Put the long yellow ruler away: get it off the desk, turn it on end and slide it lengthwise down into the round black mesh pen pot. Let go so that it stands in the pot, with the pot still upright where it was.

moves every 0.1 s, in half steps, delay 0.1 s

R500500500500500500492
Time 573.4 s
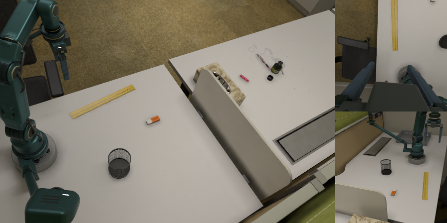C555 R438685405500600500551500414080

R504506505
R513514514502498499492
R524530525503498497500
R535544537505496496492
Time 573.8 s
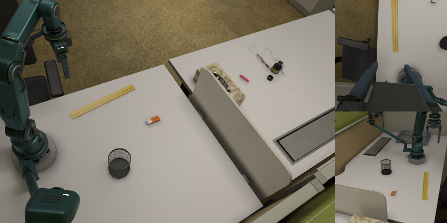C555 R439686407500600501552500414064

R547560545507496495500
R560572548506494493500
R565582546505494491500
R568588543507494491500
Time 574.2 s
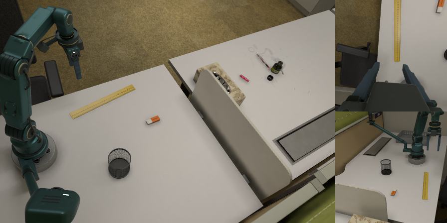C555 R448697415503600504554501416056

R568592538507494491500
R568594532507492491500
R565596524505492491500
R562600517505492491500
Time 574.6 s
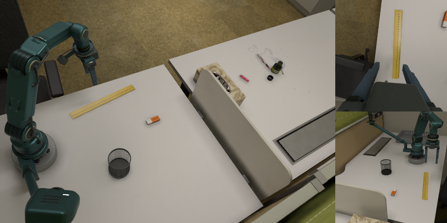C555 R459713422508599507558502418056

R557604512505492491500
R551608507503494492500
R539602505501494493500
R525590502502496495500
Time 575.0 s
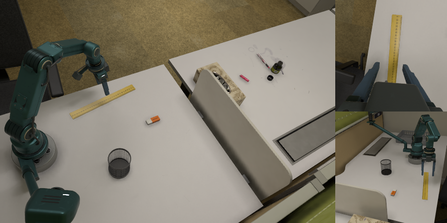C555 R470734424512599510561500421056

R513572501
R507554501
R503534501
hold
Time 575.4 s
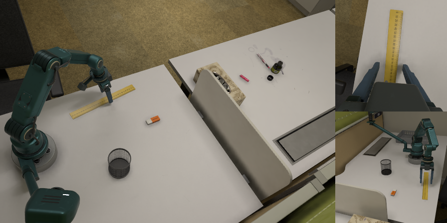C555 R472745424513599511562500422056

hold
hold
R500500500
R500508500
R502516499
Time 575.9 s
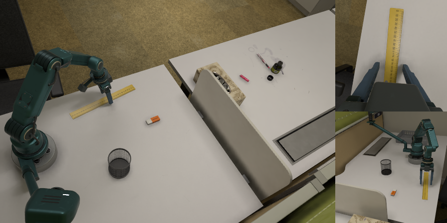C555 R472746424513598511562500422056

R501520497
R502516499
hold
R500504500
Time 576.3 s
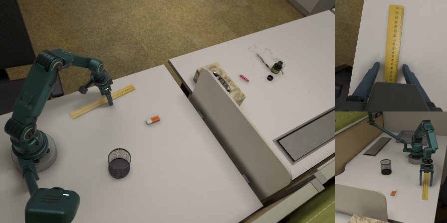C555 R472749424513599511562500422056

hold
R500502500500500500460
R500502500500500500460
R498502501500500500460
R498502501500500500490
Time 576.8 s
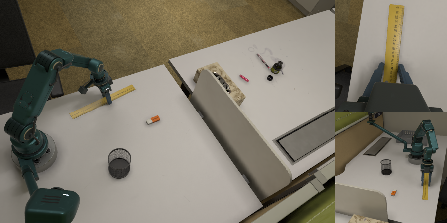C555 R472749424513599511562500422033

R500500500500500500490
R500492500500500500490
R500480496498498501500
R504460485496494500500
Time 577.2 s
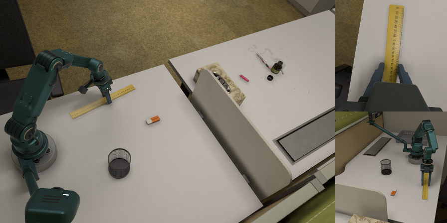C555 R472748424513599511562500422033

R508442473491490499500
R512428451483484501500
R515420433476478504500
R517422419470474506500
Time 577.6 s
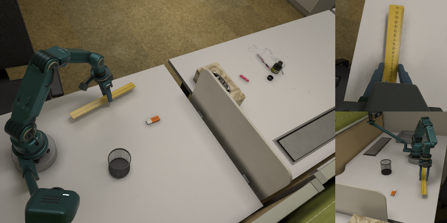C555 R473738418513599505568495427033

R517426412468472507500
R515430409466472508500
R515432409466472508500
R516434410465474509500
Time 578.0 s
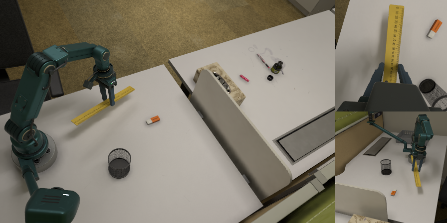C555 R477725403509599488580485441033

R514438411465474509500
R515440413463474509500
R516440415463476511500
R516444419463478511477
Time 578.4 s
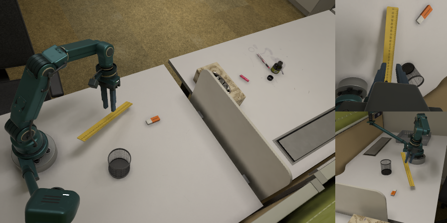C555 R480712385508594466590478461023

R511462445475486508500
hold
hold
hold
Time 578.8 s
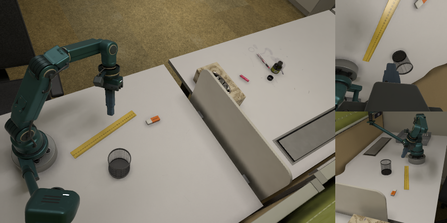C555 R482707379507590457593478469000

R499510503504502500540
R498520505511504500540
R497534508520508500540
R494544511526512500529
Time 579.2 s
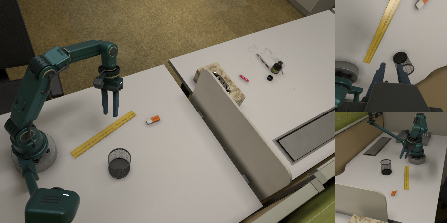C555 R482710379506592461592480466040

R491554515530516498500
R489558515533520497500
R490560517536522498500
R490560517535524496500
